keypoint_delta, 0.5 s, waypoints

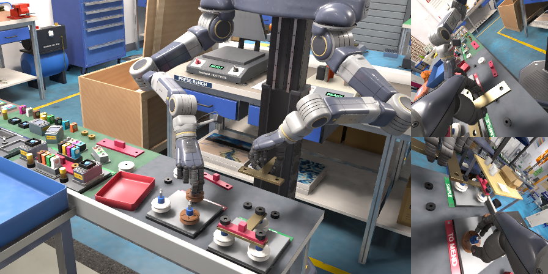R -13 669 1084, 0 100 0, 23 0 -97, 28, tips 15 25 124, 24 68 125, 6 68 125, -10 40 66, -21 39 59. L 189 595 1062, 0 100 0, 84 0 -54, 22, tips 14 -29 124, 24 -65 125, 7 -66 125, -10 -43 56, -22 -42 51. Base. Camera 746, 1 43 90, 100 -3 0

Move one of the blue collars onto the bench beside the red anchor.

R499507500502499496500499505t500500500i500500501m500500500r500500499l500500500 L501500500486500507511500491t503477493i498511497m499511496r500501500l500500500 B500500500
